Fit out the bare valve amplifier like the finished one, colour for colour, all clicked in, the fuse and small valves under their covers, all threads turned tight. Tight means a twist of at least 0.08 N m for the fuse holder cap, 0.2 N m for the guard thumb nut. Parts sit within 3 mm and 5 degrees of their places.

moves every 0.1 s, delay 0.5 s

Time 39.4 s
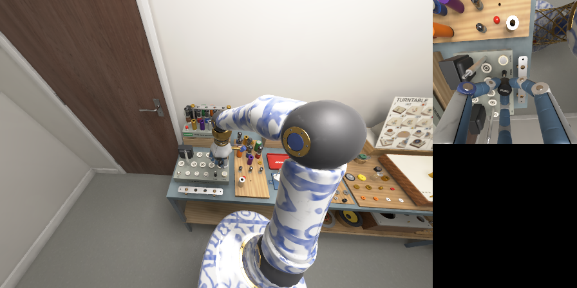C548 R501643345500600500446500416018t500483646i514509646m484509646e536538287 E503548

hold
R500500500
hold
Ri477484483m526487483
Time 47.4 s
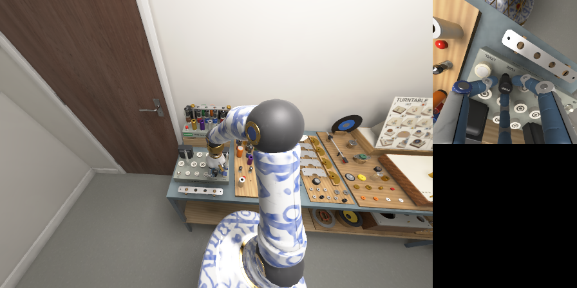C548 R498664346500600501400500495030t500477646i520512647m480511647e526543296 E503548

R500499500500487500500
hold
Rt500502500i498499500m502499500
R501500500t500504500i496498500m504498500
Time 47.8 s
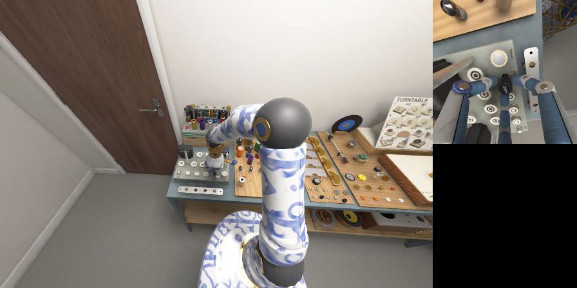C548 R498664345500600500443500418030t500477646i520512647m480511647e531544299 E503548

hold
Rt500504500i496497500m504498500
R500500500t500504500i496497500m502499500
Ri500500499m500500499
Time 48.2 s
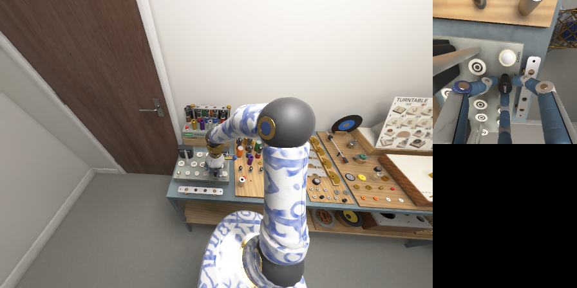C548 R498664345500600500453500412030t500477646i520512647m480511647e532544299 E503548

Rt500506497i490494495m510494495
Rt500513493i481489489m520489489
R500500500500504500500t500514493i480489489m520489489
R500500500500523500500
R500499500500544500500i481490489m519490489
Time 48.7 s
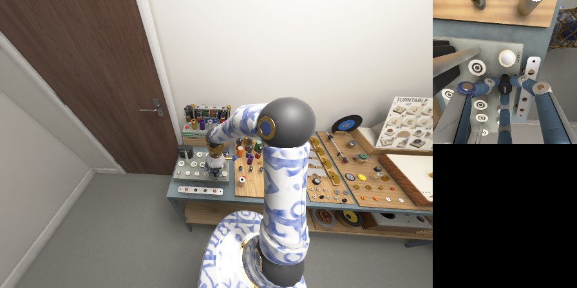C548 R498664345500600500453500412022t500482647i517510647m483510646e532544299 E503548

R500499500500555500500t500514492i479490487m520488488
R500499500501557500500t500516491i476489485m522487486
R500499500501557500500t500518490i474488483m524485484
R500499500500557500500i473487483
R500499500500557500500
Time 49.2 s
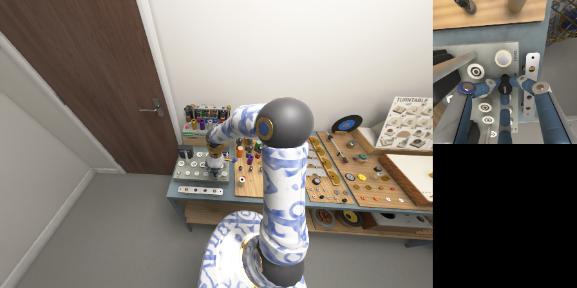C548 R498664345500600500427500432019t500483646i516508646m485509646e530544298 E503548

R500499501500557500500
R500499500500557500500
R500499501500557500500
R500499501501557500500
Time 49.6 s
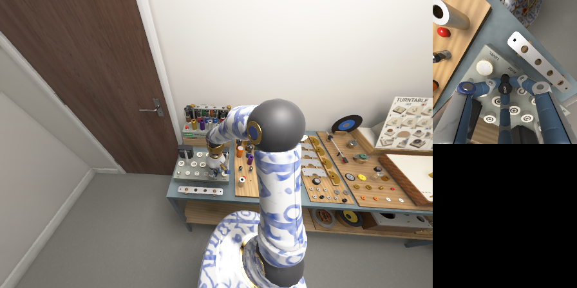C548 R498664345500600500400500498018t500484645i516508646m485509646e527543296 E503548

R500498500501557500500
R501498500500557500500t500519489i473489482
R501499501500558500500e485501493
R500498501501557500500
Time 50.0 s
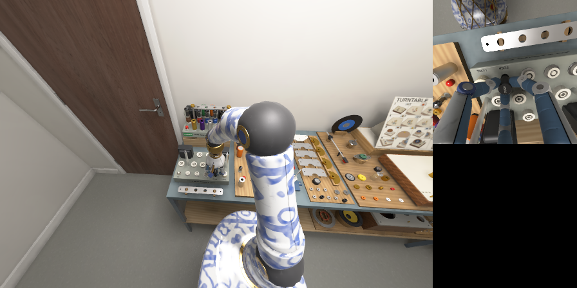C548 R498664345500600500431500573018t500483646i516508646m485509646e522543294 E503548

R500498500501557500500
R501498500500557500500
R501498501500557500500
R501498501501557500500
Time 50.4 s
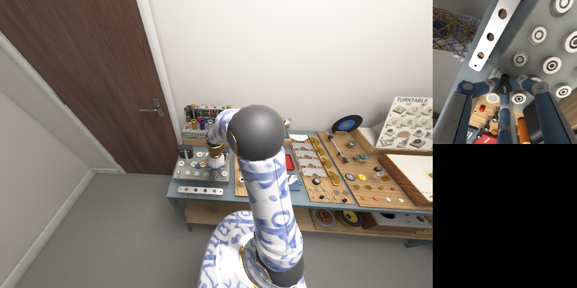C548 R498664345500600499508501600018t500483646i516508646m486509646e517543292 E503548

R501498500501557500500
R501498500500557500500
R501498500500553500500
R501497500501534500500
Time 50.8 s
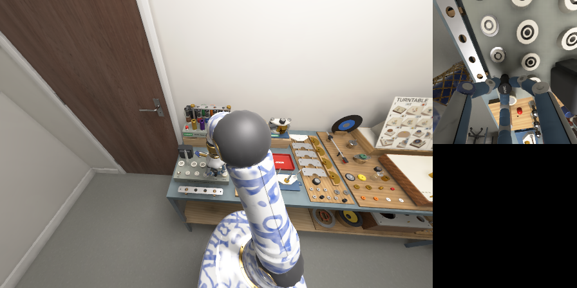C548 R498664345500600499579500561018t500483645i515508646m485508646e511544289 E503548

hold
R501498500500502500500
hold
Rt500515493i480491489m519489489
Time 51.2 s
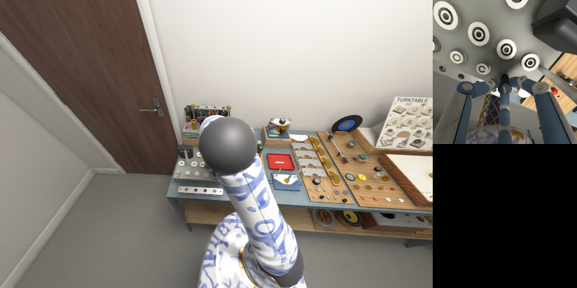C548 R498664345500600500598500482018t500483645i515508646m485508646e506546287 E503548

Rt500505498i493497497m507496497
R500499500500496500500t500499500i501500500m499500500
R500499500500477500500t500499500i501501500m499501500
R500499500500457500500t500498499i501501499m499501499
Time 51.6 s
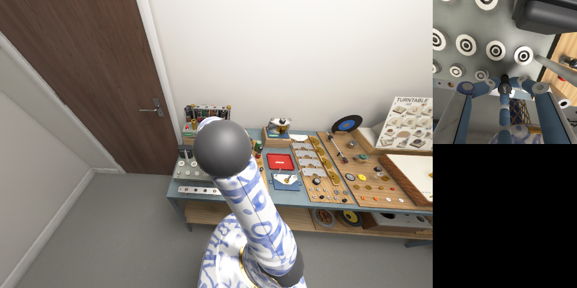C548 R498664345500600500593500462018t500483645i515508646m485508646e504546286 E503548

R501500500500447500500t500498499i501501499m499501499
R500500500500445500500
R500500500500446500500t500499500m499501500
R500500500500445500500
R500500500500445500500i502501501m499501501e509498504
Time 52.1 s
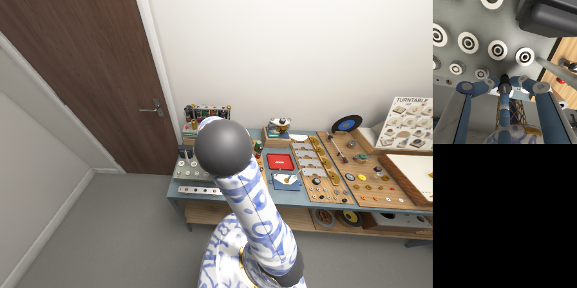C548 R498664345500600500599500484023t500481646i517509647m482509647e506546287 E503548

R500500500499445500500t500499501
R500500500499445499500i502501501
R500499500500446500500t500498501i501501500m499501500
R500499500500445500500i501501500
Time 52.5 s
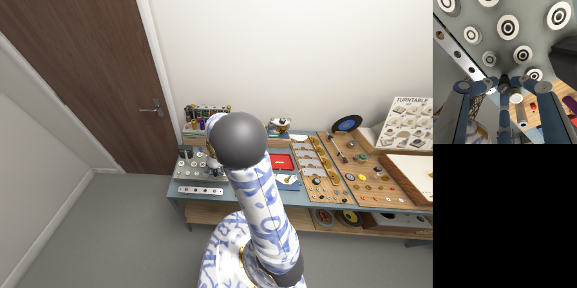C548 R498664345500600500586500551025t500479645i518510646m482510646e511544289 E503548

R501500499500445500500
R500500500500445500500
R500500500499446500500
R500500500499445500500
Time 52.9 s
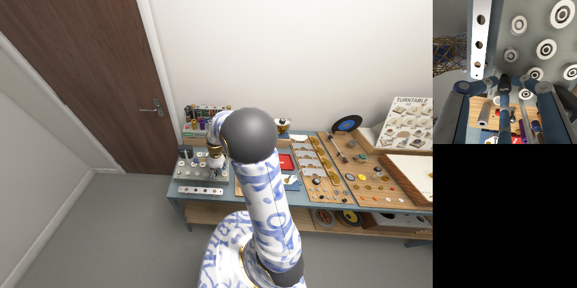C548 R498664345500600500513500599028t500478646i519511646m481511647e516544291 E503548

R500500500500445500500
R500500500500445500500
R500500499500446500500
R500500500500446500500
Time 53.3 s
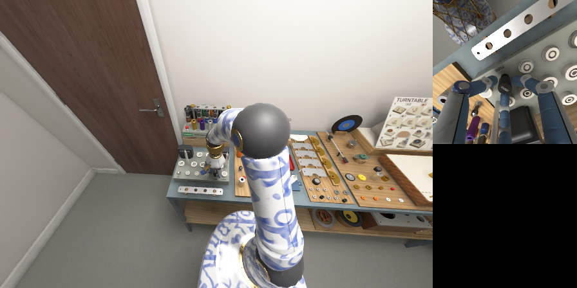C548 R498664345500600500446500584030t500477646i520511646m480511647e520543293 E503548

R500499500500445500500
R500499500500445500500
R500500500500445500500e509501504
R501500500500445500500
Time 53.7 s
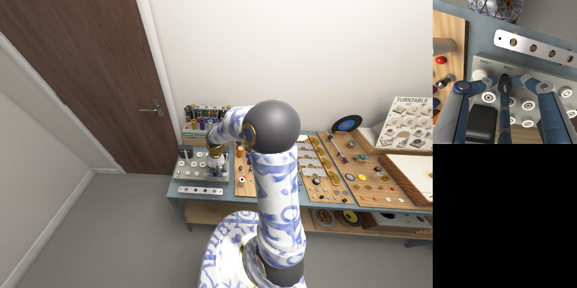C548 R498664346500600500402500519030t500477646i520512646m480512647e525543296 E503548

R500500500500449500500
R500500500500468500500
R500500500500488500500
hold
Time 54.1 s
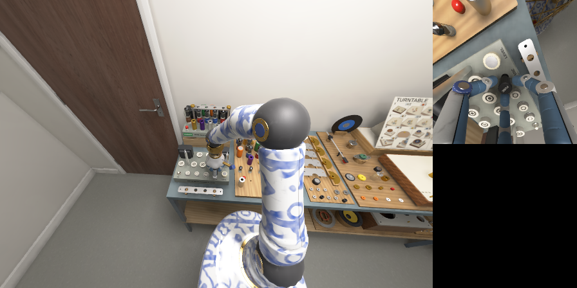C548 R498664345500600500418500443030t500477646i520512646m480512647e530544298 E503548

Rt500503500i498499500m502499500
Rt500505500i496498500m504498500
hold
Rt500505500i496498500m504497500
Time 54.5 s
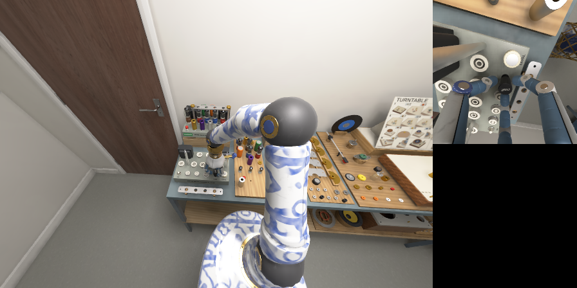C548 R498664345500600500471500404030t500477646i520512646m480512647e534544300 E503548

Rt500505500i496497500m504497500
Rt500503499i496497498m505497498
Rt500511494i486492492m515492492
Rt500518489i477486484m523487484
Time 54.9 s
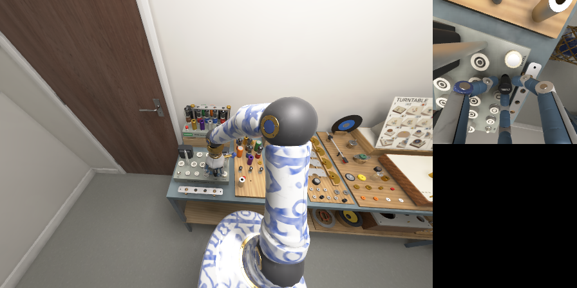C548 R498664345500600500473500404025t500480647i518510647m482510647e534544300 E503548

R500500500500504500500t500521488i474485482m526486482
R500499500500522500500
R500499500500541500500t500519489m524486483
R500499500500551500500
R500499500500553500500m523485484
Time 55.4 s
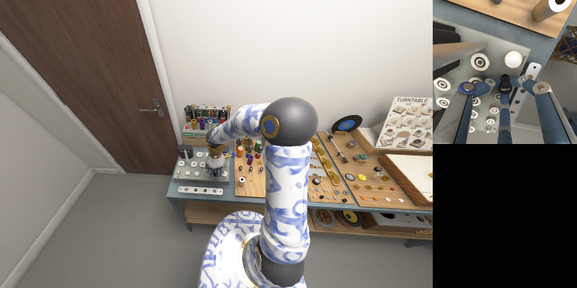C548 R498664345500600500473500404020t500482647i516509647m484509647e534544300 E503548

R500498500500554500500
R500498500500554500500
R500498500500554500500
R500498500500553500500t500519490i474488483
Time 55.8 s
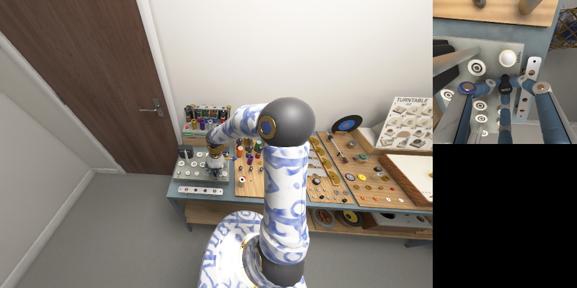C548 R498664345500600500445500416018t500484646i516508646m486509646e532544299 E503548

R500498500500553500500
R500498500501553500500
R500498500501554500500
R500498500500554500500
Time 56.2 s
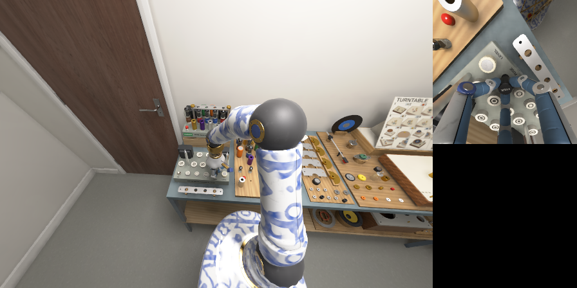C548 R498665345500600500401500489018t500484646i516508646m486509646e526543296 E503548

R500498500500554500500
R500498501500553500500e486501493
R500498501500553500500
R500498501501553500500
